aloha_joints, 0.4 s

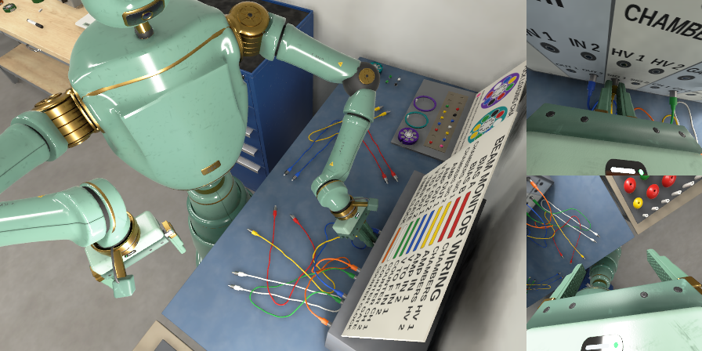R joints 120 48 -100 109 -109 115 -159, 417 -224 406, 0 0 -100, 0 -100 0, 110. L joints 70 40 -107 94 43 -77 -52, 535 262 70, 61 25 -75, 37 -93 -1, 10. Torso joints 428. Base. Camera 750 -115 993, -52 23 -82, 55 83 -11
[1.213, 0.690, -1.859, 1.637, 0.744, -1.351, -0.911, 0.09, 2.091, 0.845, -1.750, 1.896, -1.894, 2.004, -2.771, 1.00, 0.428, 0.000, 0.000, 0.000]

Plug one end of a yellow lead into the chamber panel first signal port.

[1.204, 0.690, -1.856, 1.648, 0.724, -1.380, -0.878, 0.26, 2.091, 0.845, -1.750, 1.897, -1.894, 2.004, -2.771, 1.00, 0.428, 0.000, 0.000, 0.000]
